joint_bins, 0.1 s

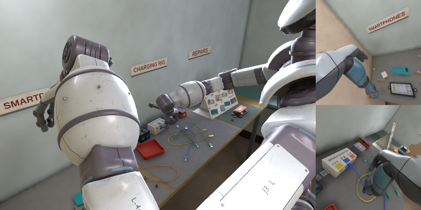R joints 66 47 -79 101 44 -114 146, 603 -327 95, 0 -4 -100, -7 -100 4, 19, tips 24 31 134, 25 86 136, 9 55 93. L joints 68 70 -36 116 63 -91 45, 621 414 487, -1 0 -100, -99 -17 1, 119, tips 22 14 152, 30 -130 154, 6 -130 154. Torso joints 558. Base. Camera 137 771 825, 41 -80 -44, -89 -46 0

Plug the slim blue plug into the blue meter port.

129 131 125 137 124 130 120 42 128 128 128 128 128 128 128 128 128 128 128 128 128 128 128 128 255 128 128 128 128 128 128 128 128 128 128 128 128 128
